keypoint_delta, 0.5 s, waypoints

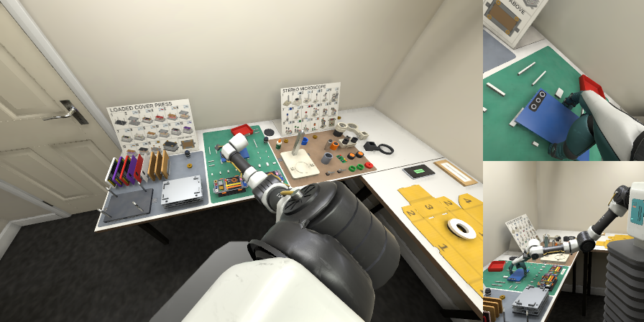R -41 706 660, 3 100 3, -23 -2 97, 75, tips 15 3 124, 24 92 125, 6 93 125, -10 43 56, -22 41 51. Base. Head -47 49. Camera 1504, 0 76 65, 100 -1 0

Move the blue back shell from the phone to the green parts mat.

R500500501504499485496501512t500491500i500508500m500508500r500499502l500500501 B500500500 E502499
